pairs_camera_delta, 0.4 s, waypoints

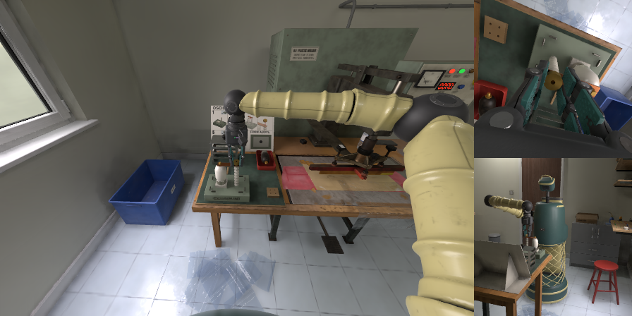R -2 8 659, 0 83 56, -100 2 -2, 24. Head 3 34. Camera 571, 0 -82 -57

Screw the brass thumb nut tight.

position x=+0 y=+1 z=+1 rotation rx=+0.1 ry=+40.0 rz=+26.8 grip=-8
